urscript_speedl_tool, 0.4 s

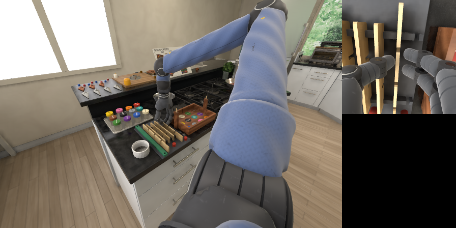R -45 497 710, -2 100 0, 77 1 64, 13, tips 0 -19 176, 15 17 178, -15 17 178. Base. Head -59 31. Camera 543, 0 52 85, 100 0 0

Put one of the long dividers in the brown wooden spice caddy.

speedl(in_tool([-0.001, -0.003, 0.002, 0.00, 0.00, 0.00]), a=5)
rq_move(252)
set_thumb([0.000, 0.013, 0.000])
set_index([0.000, -0.011, -0.001])
set_middle([0.000, -0.012, -0.001])
set_base([0.000, 0.000, 0.000])
set_head([0.00, 0.00])
